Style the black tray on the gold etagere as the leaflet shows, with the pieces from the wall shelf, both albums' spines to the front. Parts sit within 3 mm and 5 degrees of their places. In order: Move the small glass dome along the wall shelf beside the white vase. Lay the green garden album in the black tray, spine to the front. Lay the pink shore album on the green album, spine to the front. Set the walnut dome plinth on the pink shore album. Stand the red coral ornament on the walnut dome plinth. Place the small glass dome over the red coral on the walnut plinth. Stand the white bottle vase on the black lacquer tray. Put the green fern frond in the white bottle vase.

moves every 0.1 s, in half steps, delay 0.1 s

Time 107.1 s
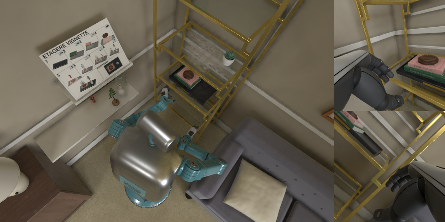C563 R568857379528591532560458568053t515513624i521580625m504581625e600814305 L519821445546580538532525409042t515482625i521424626m505424625e447831385

B434517537
B437516536
B440516534
B443516532
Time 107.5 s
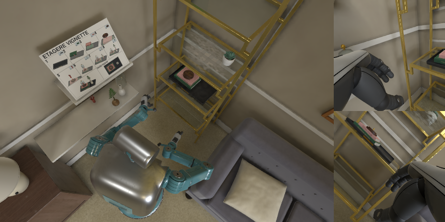C563 R538857366524591535551458575053t515513624i521580625m504581625e578814297 L481821426541580543543525413042t515482625i521424626m505424625e417831359

B448514529
B453513527
B460511523
B466509519
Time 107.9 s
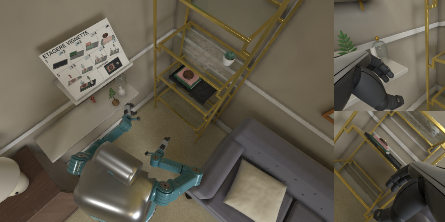C563 R514857353521591537544458579053t515513624i521580625m504581625e561814288 L452821408537580547550525417042t515482625i521424626m505424625e394831335

B474508515
B481506511
B489503506
hold
